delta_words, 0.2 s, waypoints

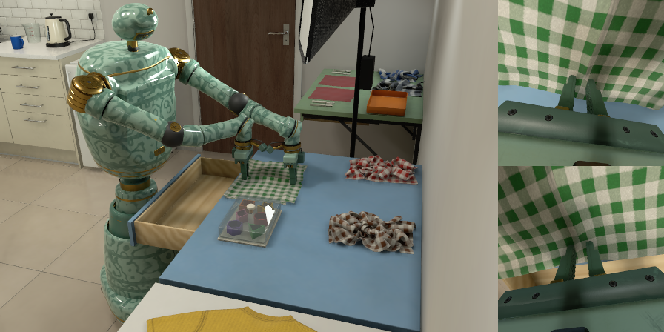R -33 843 1703, 2 100 0, -25 0 -97, 19. L 154 843 1655, 6 100 -2, 26 0 97, 18. Base. Camera 1638, -1 43 90, 100 2 0

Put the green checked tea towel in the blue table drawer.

R down 3 near 1 tipaway 0 close 5 L down 4 close 4 B500500500
